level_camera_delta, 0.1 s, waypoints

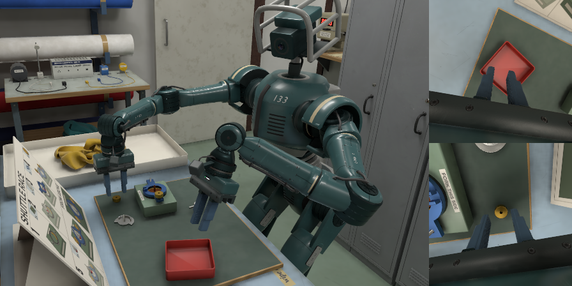R -281 607 1041, 1 100 -2, -88 0 -48, 36. L -17 511 743, -30 93 -22, -60 -1 80, 22. Base. Camera 659, 1 39 92, 100 -3 0

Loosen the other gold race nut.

R510460500501563499500 L500500500500500500500 B499500500
